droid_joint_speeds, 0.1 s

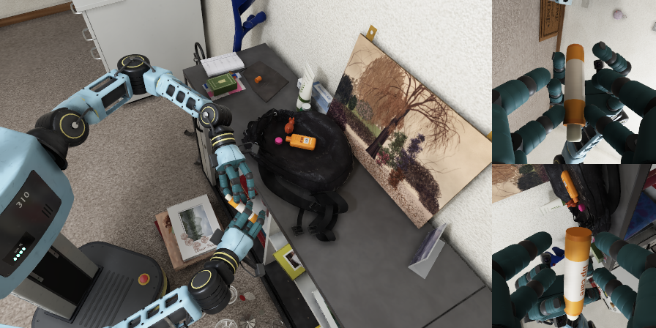R joints 61 -4 -50 58 96 -50 149, 564 213 167, 9 96 -28, -43 -22 -88, 35, tips 19 -26 131, 19 25 131, -19 26 131, -19 -25 131. L joints 32 82 -32 110 -51 39 -37, 530 245 184, 55 -73 -40, 42 -18 89, 38, tips 19 27 131, 19 -28 131, -19 -14 129, -19 16 130. Torso joints 549. Camera 671 -150 922, -18 55 -82, 95 30 0

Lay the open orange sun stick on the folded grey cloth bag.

[-0.06, 0.20, 0.01, 0.27, -0.01, -0.05, 0.11, 0.69, -0.011, 0.007, 0.004, 0.000, 0.000, 0.000, 0.000, 0.000, 0.000, 0.000, 0.000, 0.000, 0.61, 0.20, -0.68, -0.08, 0.18, -0.01, -0.15, 0.66, 0.000, 0.000, 0.000, 0.000, 0.000, 0.000, 0.000, 0.000, 0.000, 0.000, 0.000, 0.000, 0.000]
